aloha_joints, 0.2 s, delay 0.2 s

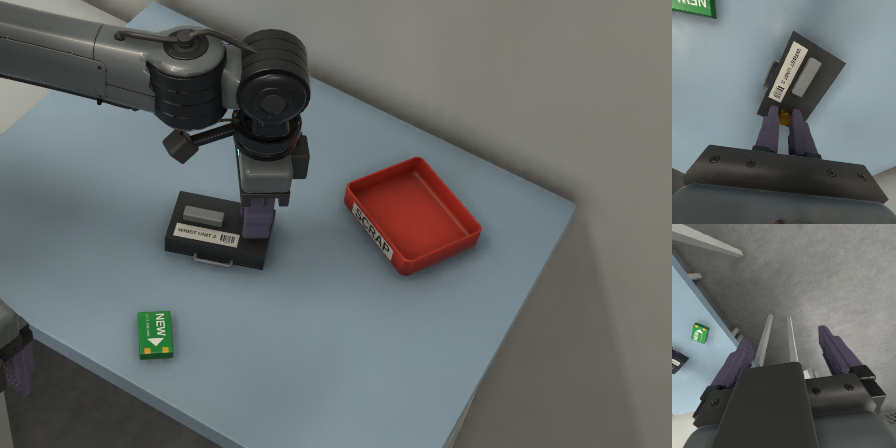R joints 17 -6 -53 93 30 -110 24, 386 69 148, 0 0 -100, 0 -100 0, 94. L joints -3 0 31 98 14 -95 3, 349 465 44, 0 0 -100, -74 67 0, 18. Torso joints 547. Base. Camera 835 -160 975, -34 56 -76, 75 64 13
[-0.048, -0.005, 0.549, 1.707, 0.236, -1.664, 0.055, 0.19, 0.295, -0.100, -0.922, 1.617, 0.528, -1.921, 0.413, 1.00, 0.547, 0.000, 0.000, 0.000]

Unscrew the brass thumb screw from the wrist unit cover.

[-0.047, 0.043, 0.440, 1.676, 0.617, -1.669, 0.637, 0.00, 0.295, -0.100, -0.922, 1.618, 0.528, -1.922, 0.413, 1.00, 0.547, 0.000, 0.000, 0.000]
